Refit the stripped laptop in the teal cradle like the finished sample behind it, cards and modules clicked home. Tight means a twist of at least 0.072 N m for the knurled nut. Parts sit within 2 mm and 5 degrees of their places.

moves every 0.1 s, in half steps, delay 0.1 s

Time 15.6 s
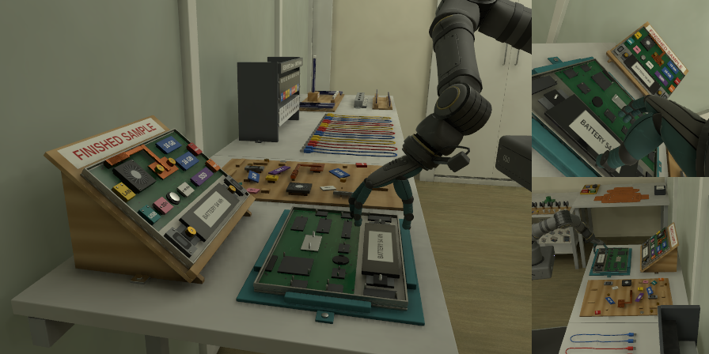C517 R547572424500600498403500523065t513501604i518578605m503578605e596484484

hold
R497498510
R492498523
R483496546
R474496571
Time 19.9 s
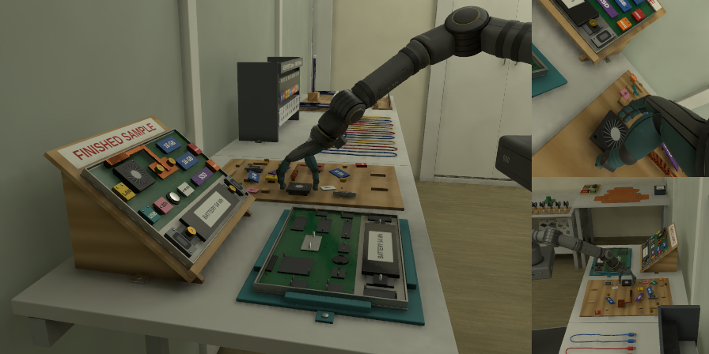C517 R518584506500600500402500520063t513501604i518577605m503577605e611497513

Rt500505500i500494500m500495500
Rt500505500i500495500m500495500
Rt500505500i500494500m500495500
Rt500500501i500499500m500498500
Rt500507500i500497500
Rt501514500i500493500m500497500
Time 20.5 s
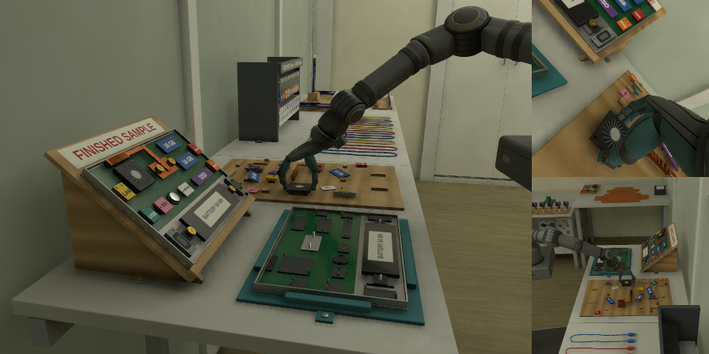C517 R518584506500600500402500520053t513506605i518571605m503571605e611497513

Rt501519498i500490499m500495499
Ri500489499
Ri500488499m500494499
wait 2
R500492500
R500484500
R500466500
R500452500
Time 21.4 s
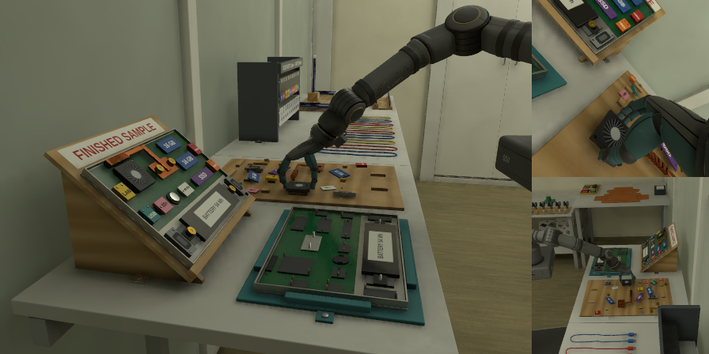C517 R518582506500600500402500520051t513507605i518570605m503571605e611495513

R500442500
R500440498
R500448500
R500460500
R500476500
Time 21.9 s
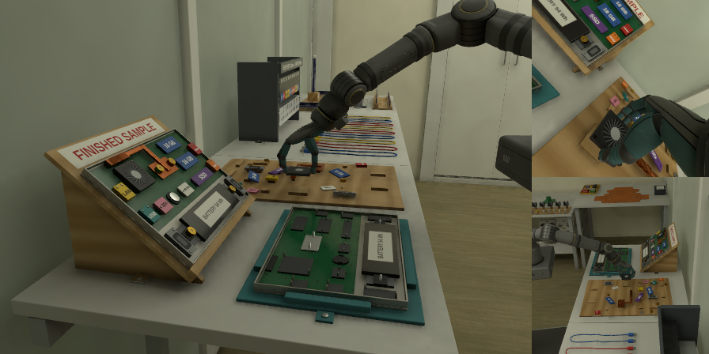C517 R518572506500600500402500520051t513507605i518570605m503571605e614491513

hold
R500494500
hold
hold
R500490500
R502480498e503482494
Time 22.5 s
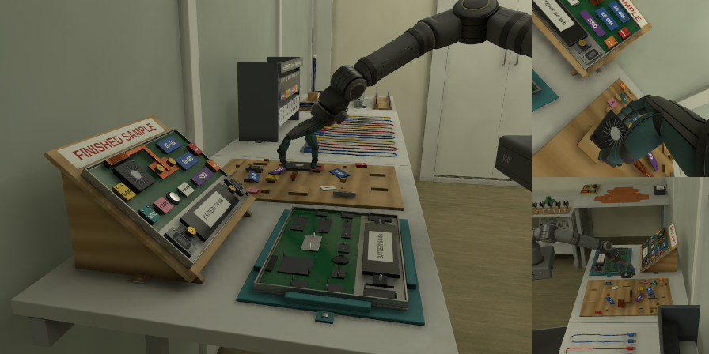C517 R518570506500600500402500520051t513507605i518570605m503571605e614490513

R509456493502498504500e516466496
R518436484503494506500e530448497
R535414468505486511500
R551398452506478517500
R569386436509470523500
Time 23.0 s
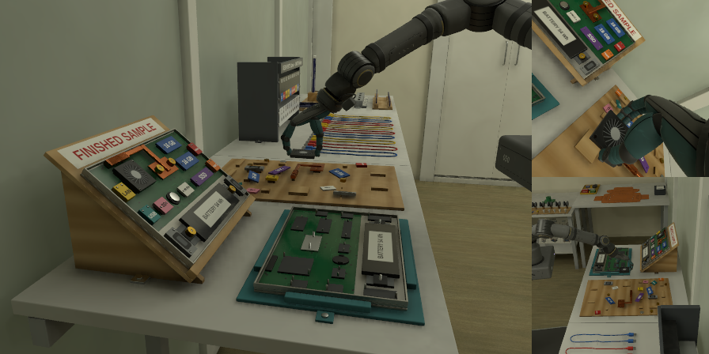C517 R522558502495600502401495515051t513507605i518570605m503571605e621480513

R586376420509462529500
R597370411511458531500
R604368404512456533500
R606370404511456531500
R602376406511456531500
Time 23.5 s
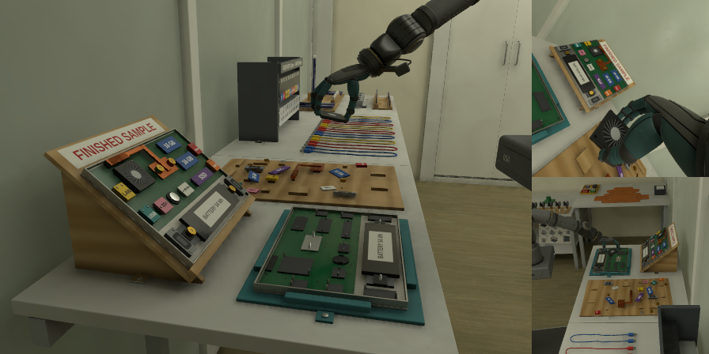C517 R538532486473596505404473489051t513507605i518570605m503571605e644460505

R592390418513460527500e628430387
R577412429511466523500e606444380
R556438446508474515500e577462395
R538462460505480510500e552480428
R521476476e530492461
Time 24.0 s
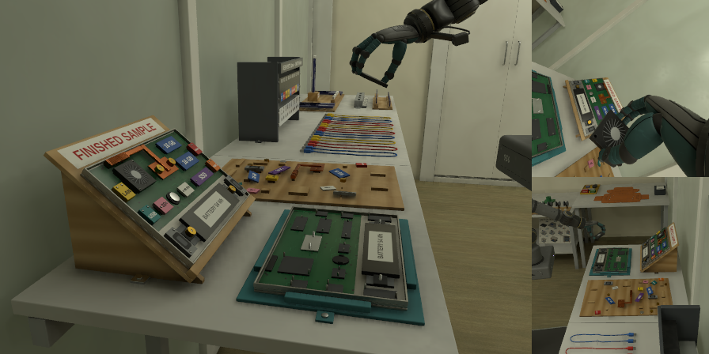C517 R552515473458590504414461467051t513507605i518570605m503571605e664450487

Re516496480
hold
hold
hold
hold
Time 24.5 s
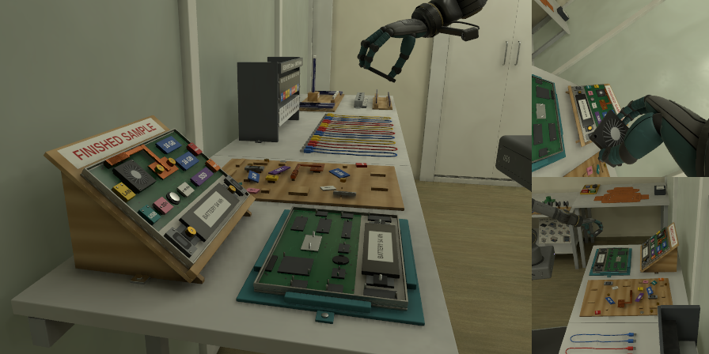C517 R553514472457590503415461465051t513507605i518570605m503571605e666449484

hold
hold
hold
R496500502
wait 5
R496498500
R490494499500502500500
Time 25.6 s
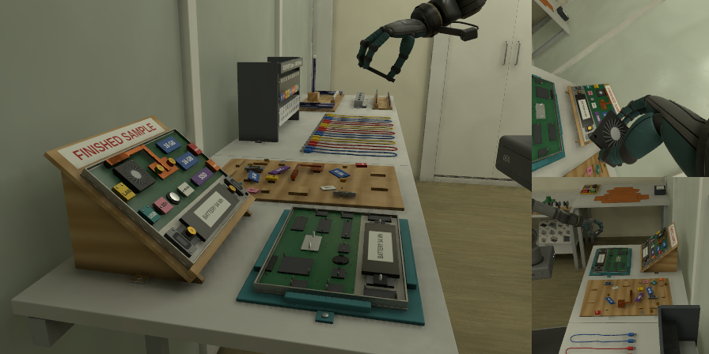C517 R553514472457590503415461465051t513507605i518570605m503571605e666449484

R480490498500504498500
R469488495500504496500
R459486490499506492500e458482450
R450484483499506490500e448482447
R441484474499508490500e438484444
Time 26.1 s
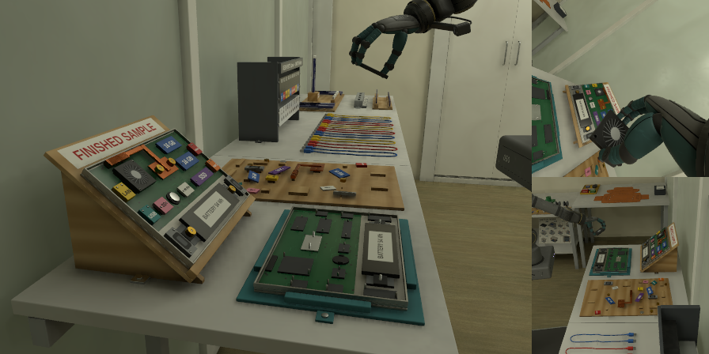C517 R547511471460591504413463467051t513507605i518570605m503571605e660447478

R430486463499508488500e429488441
R420492448498510486500e416494433
R410504431498512484500
R404518414496514482500
R402538396496516480500
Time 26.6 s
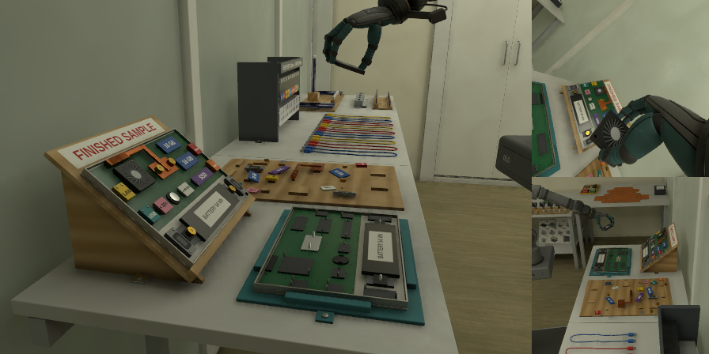C517 R533511461469595506408472473051t513507605i518570605m503571605e644446464

R405560384496520480500
R412582375494522481500e391558383
R422602372494526481500e397572389
R432620375492528481500e404584400
R443632384492530483500e414594409
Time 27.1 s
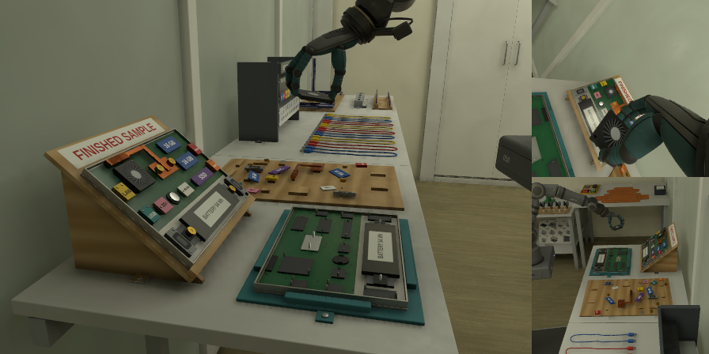C517 R516526438483598506402484487051t513507605i518570605m503571605e623456443

R456640392492532483500e423600420
R467644401492532485500e432604431
R476644412493532487500e439604442
R486638425493532489500e447600456
R491626437493530491500t502517498i498488499m501494499e456594467
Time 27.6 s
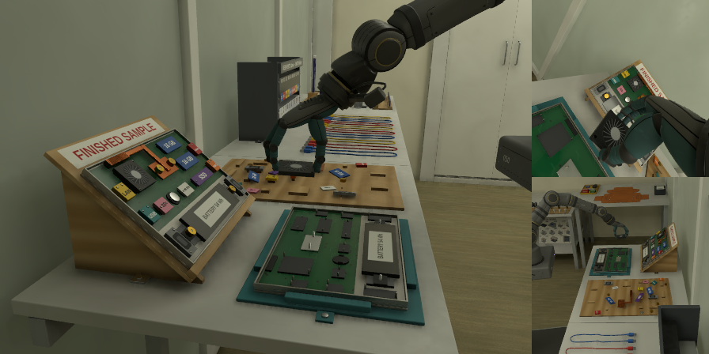C517 R510553419495600504400495508051t513507605i518570605m503571605e609475430

R498612448491526491500e463584476
R500592460493522493500e472572483
R503572472493516495500e479554490
R502548484496512496500
hold
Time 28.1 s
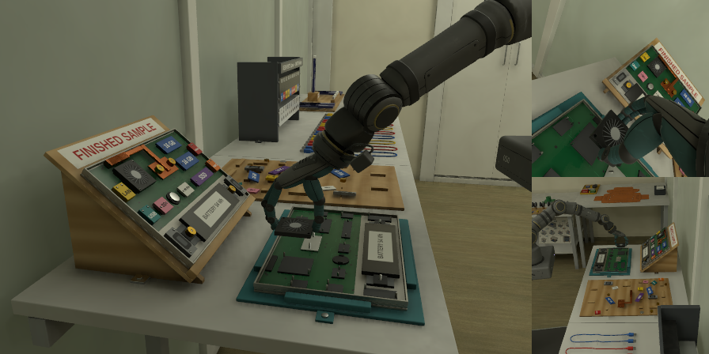C517 R510570411501600501402500522051t514507605i517570605m504571605e604489427

R502512496
hold
R500500500
Rt500517498i500488499
hold
hold
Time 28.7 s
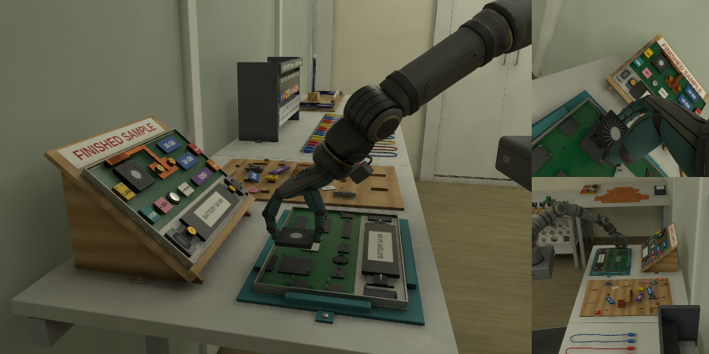C517 R510572410501600500403501523051t514507605i517570605m504571605e603490426

hold
hold
R502498504
hold
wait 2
Rt499517498i500489499
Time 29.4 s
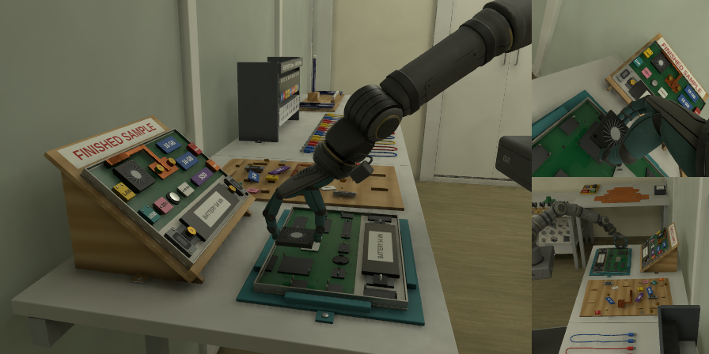C517 R510572411501600500403501523051t513507605i517570605m504571605e604490426

hold
hold
R500504502
R500512502
R500526502
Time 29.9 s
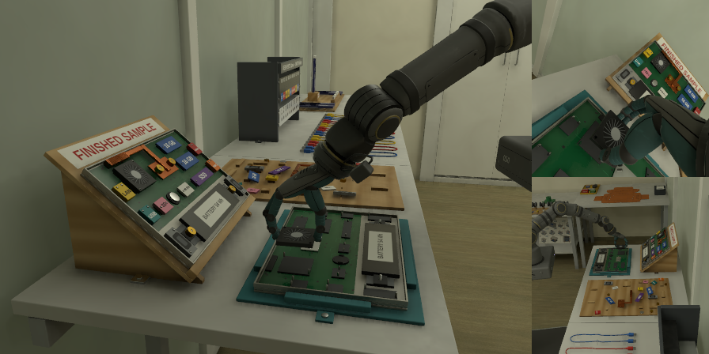C517 R510572411501600500403501523051t512507604i517570605m504571605e604490426

R500536502
R500536502
R500532502
hold
Rt502517498i500489499m500494499
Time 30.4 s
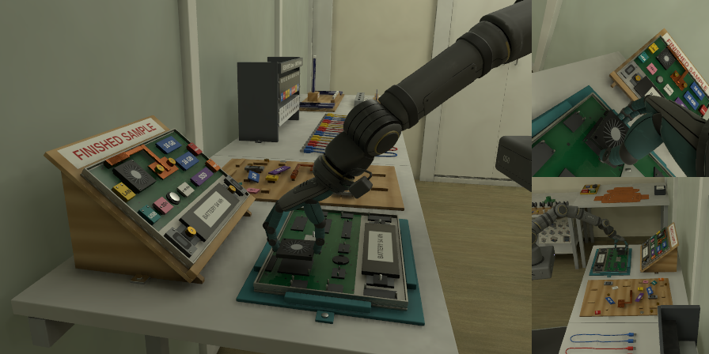C517 R510578411501600500403501523051t512507604i517570605m504571605e603494426

hold
hold
hold
R500502502
R500506500498500502500
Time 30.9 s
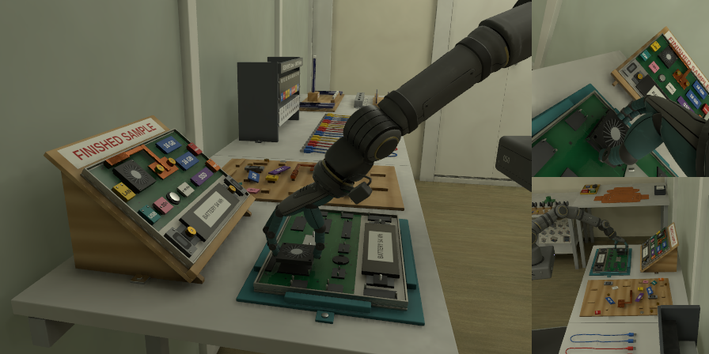C517 R510579411501600500403501523051t513507604i518570605m504571605e602494426

R500508500
R500510500
R500510500
R500510502498502500500
R500510502
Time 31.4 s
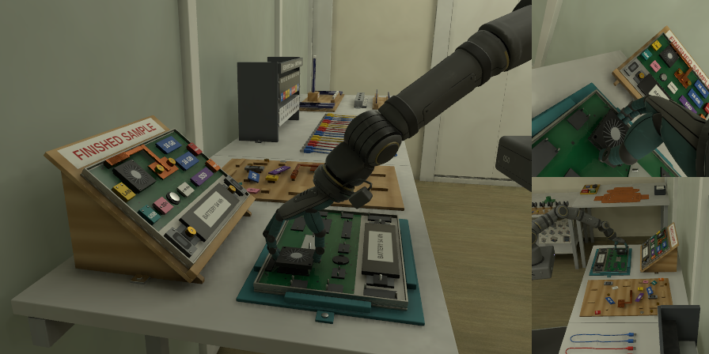C517 R510581410500600499403500523051t513507604i518570605m504571605e602496425

R500510502
R500510502
R500510502
R500508502
hold
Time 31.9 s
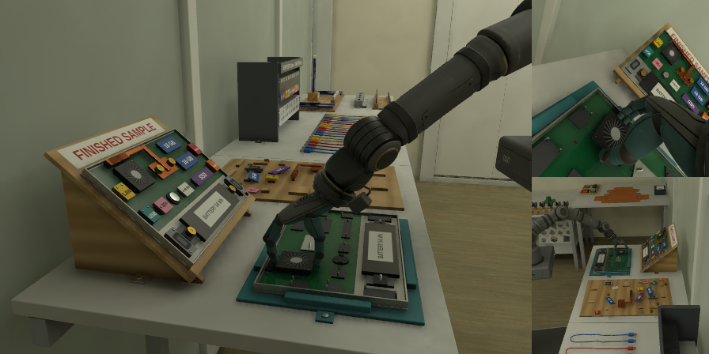C517 R510583410500600499403500524051t512507604i518570605m504571605e602497425

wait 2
Rt501509500i500494500m500497500
Rt500501500i500500501m500500501
Rt500499500i500501500m500501500
Rt500499500i500502500m500502500
Rt500498500i500503500m500503500
Rt500497500i500504500m500504500
Rt500497500i500506500m500505500
Rm500505500
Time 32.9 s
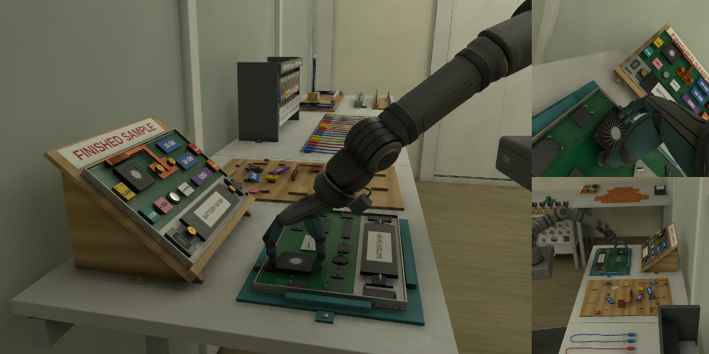C517 R510583410500600499403500524057t512503604i518572605m504573605e602497425

Ri500506499m500505500
Ri500507499m500505500
Ri500507499
Rm500505501
R496498502500496500500i500508500
R496490502500492500500m501505501
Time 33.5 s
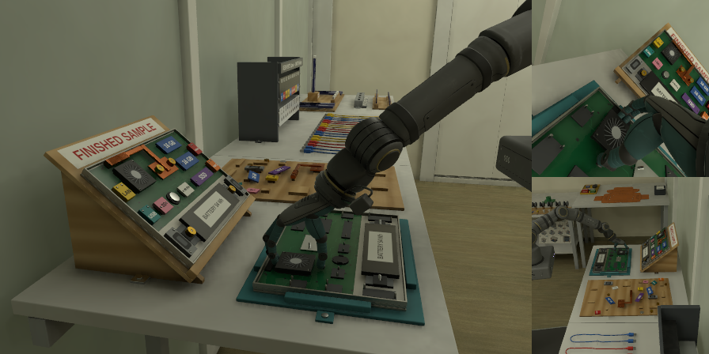C517 R511583410500600499403500524060t512502604i517574605m504575605e602497425

R499478506500484500500i501508499
R500460514498474500500m501505500
R510448533498466500500i500498500m499499500
R520446558494458499500i500496501m499497500
R534456591492456499500i500496501
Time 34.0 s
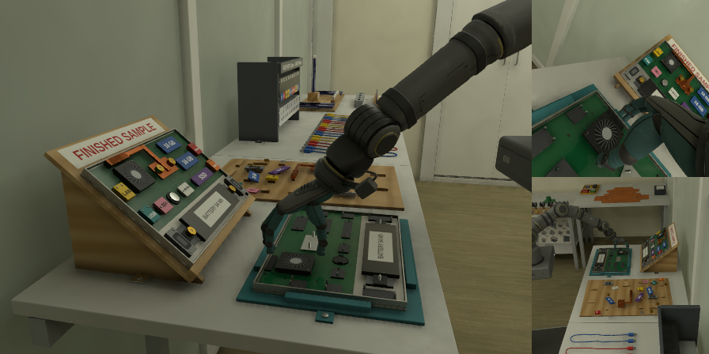C517 R511577414500600498400500508064t512502604i518579605m504578605e601487431

R548468624490456499500t500501500i500497500m500498500
R559476650488460499500
R567480668488468499500
R570480677486480500500
R570480681486494500500
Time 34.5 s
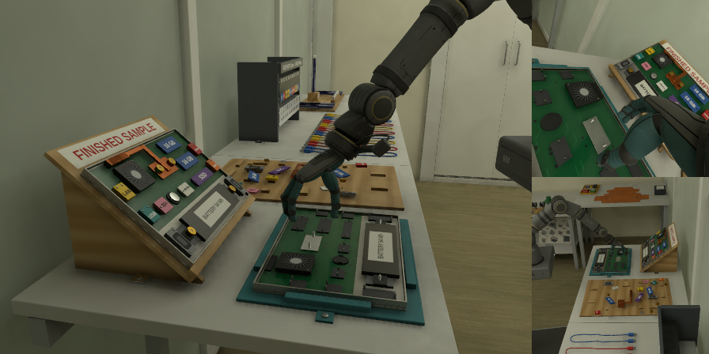C517 R522573441502600491401501484061t512502604i518576605m504577605e601471466

R571482685484510500500
R571484687484524498500
R571486687484536498500
R571488685486544500500
R567490672488548499500
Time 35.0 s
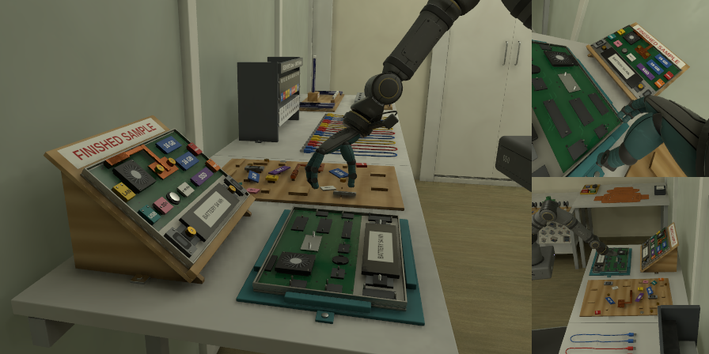C517 R535570475500598481400500498061t512502604i518576605m504577605e615468496

R561492652488548499500
R550494621490542499500
R534496589494532501500
R522498556496522500500
R511498531
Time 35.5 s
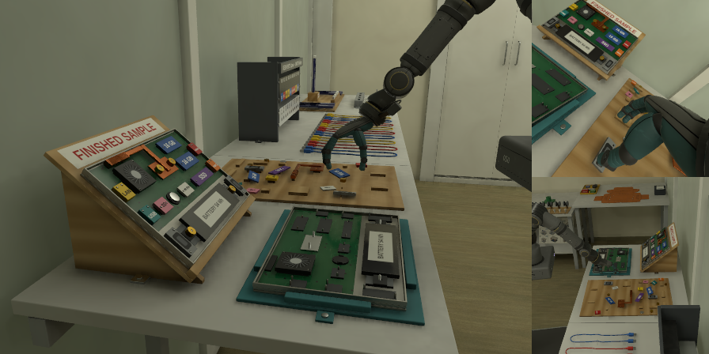C517 R544569498494597476403500524061t512502604i518576605m504577605e626466505

hold
hold
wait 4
R498500498
R498502498
hold
